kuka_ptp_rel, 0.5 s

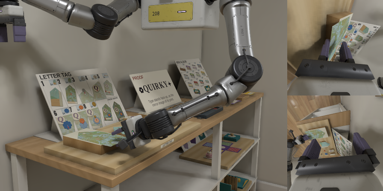R joints 64 -21 49 80 -58 -113 -44, 610 -315 403, 0 0 -100, 0 -100 0, 94. L joints 25 21 -57 69 109 -47 -5, 447 17 72, 0 -90 -43, 0 -43 90, 30. Torso joints 753. Base. Camera 1193 627 384, -81 -56 -17, -57 82 0

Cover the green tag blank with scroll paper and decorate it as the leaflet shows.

L: PTP_REL {A1 -0.18, A2 0.22, A3 0.28, A4 0.71, A5 0.13, A6 0.03, A7 0.00}
L: GRIP(0.4)
